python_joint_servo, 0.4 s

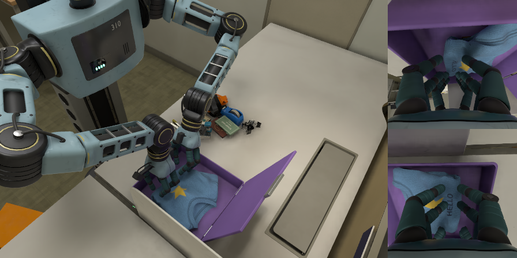R joints 95 33 -117 113 -103 75 83, 412 -133 807, 10 -17 -98, -100 -1 -10, 20, tips 19 -20 130, 19 16 130, -19 17 129, -19 -17 129. L joints 71 32 -95 108 -109 48 76, 411 -46 813, 9 -53 -84, 99 0 11, 33, tips 19 24 131, 19 -24 131, -19 -24 131, -19 24 131. Torso joints 653. Base. Camera 745 -386 1563, -40 50 -77, 78 62 0
right.servo_j([1.663, 0.573, -2.046, 1.975, -1.803, 1.306, 1.452])
right.gripper.move(0.020)
right.move_thumb(0.019, -0.020, 0.130)
right.move_index(0.019, 0.016, 0.130)
right.move_middle(-0.019, 0.017, 0.129)
right.move_ring(-0.019, -0.017, 0.129)
left.servo_j([1.243, 0.562, -1.665, 1.888, -1.899, 0.840, 1.323])
left.gripper.move(0.033)
left.move_thumb(0.019, 0.024, 0.131)
left.move_index(0.019, -0.024, 0.131)
left.move_middle(-0.019, -0.024, 0.131)
left.move_ring(-0.019, 0.024, 0.131)
torso.move(0.653)
base.move(0.000, 0.000, 0.000)

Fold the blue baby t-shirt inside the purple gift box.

right.servo_j([1.757, 0.621, -2.009, 2.084, -1.759, 1.350, 1.487])
right.gripper.move(0.040)
right.move_thumb(0.019, -0.028, 0.131)
right.move_index(0.019, 0.028, 0.131)
right.move_middle(-0.019, 0.028, 0.131)
right.move_ring(-0.019, -0.028, 0.131)
left.servo_j([1.318, 0.592, -1.630, 2.003, -1.904, 0.924, 1.406])
left.gripper.move(0.040)
left.move_thumb(0.019, 0.028, 0.131)
left.move_index(0.019, -0.028, 0.131)
left.move_middle(-0.019, -0.028, 0.131)
left.move_ring(-0.019, 0.028, 0.131)
torso.move(0.654)
